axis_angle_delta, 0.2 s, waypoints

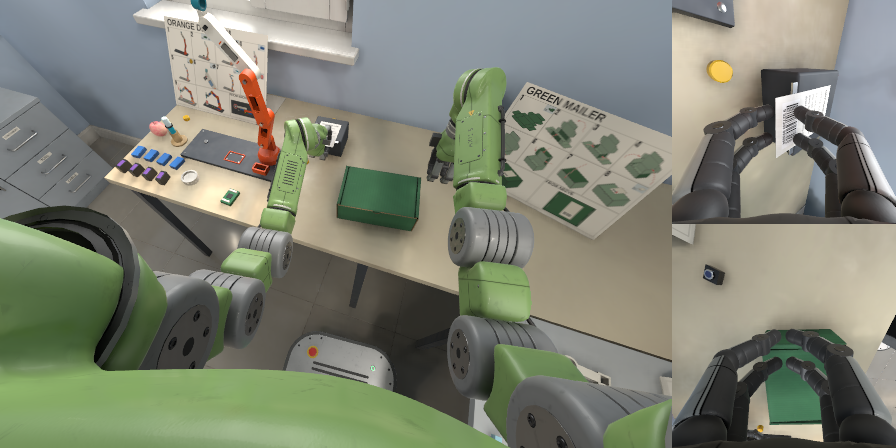R 635 -146 149, 0 0 -100, -100 -4 0, 4, tips 18 -10 147, 18 10 147, -18 9 146, -18 -10 147. L 754 221 77, 69 -3 -72, 72 -3 69, 21, tips 18 18 147, 18 -19 146, -18 -21 146, -18 19 146. Base. Camera 99 16 723, 48 12 -87, 24 -97 0

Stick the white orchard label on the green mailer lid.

right position: 0.0 0.0 0.0; gripper: 0.3; index: 0.0 0.0 0.0; middle: 0.0 0.0 0.0; ring: 0.0 0.0 0.0
left position: 0.0 0.0 0.1; gripper: 1.3; thumb: 0.0 -0.5 0.0; index: 0.0 0.5 0.0; middle: 0.0 0.4 0.0; ring: 0.0 -0.5 0.0
base: 0.0 0.0 0.0
